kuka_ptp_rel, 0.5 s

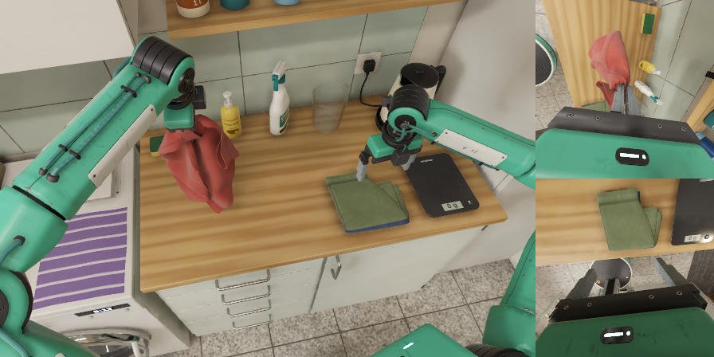R joints 106 54 -86 106 -77 104 -126, 544 -288 1137, 0 0 -100, -1 -100 0, 110. L joints 142 24 -121 80 122 -76 124, 667 134 1327, 39 -7 -92, 90 -19 40, 4. Torso joints 628. Base. Camera 118 116 1871, 54 -14 -83, -28 -96 -2

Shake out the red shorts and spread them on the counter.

R: PTP_REL {A1 -0.13, A2 -0.12, A3 -0.07, A4 -0.90, A5 -0.32, A6 0.04, A7 -0.82}
L: PTP_REL {A1 1.86, A2 -0.96, A3 -1.10, A4 -0.36, A5 -0.14, A6 -0.08, A7 5.31}
L: GRIP(0.8)
